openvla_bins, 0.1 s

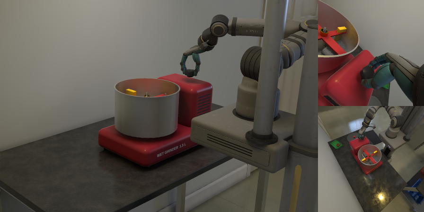R 119 -129 1773, -4 94 33, -76 -24 60, 33, tips 13 16 104, 20 62 105, 6 61 105. Base. Camera 731, 4 -94 -33

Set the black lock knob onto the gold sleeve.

116 128 118 128 130 129 57 128 128 128 128 128 128 128 128 128 128 128 128
